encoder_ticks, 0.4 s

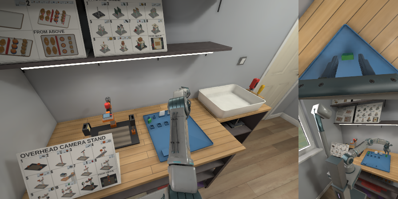R joints 22 70 -24 47 24 52 3, 701 -401 75, 19 -18 -97, -69 -72 0, 48. Torso joints 608. Base. Camera 7 124 775, 77 -24 -59, -30 -96 0
2299,2845,1770,2581,2323,2642,2081,48,608,0,0,2048

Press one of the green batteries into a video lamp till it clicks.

2297,2866,1773,2576,2325,2625,2090,48,608,0,0,2048
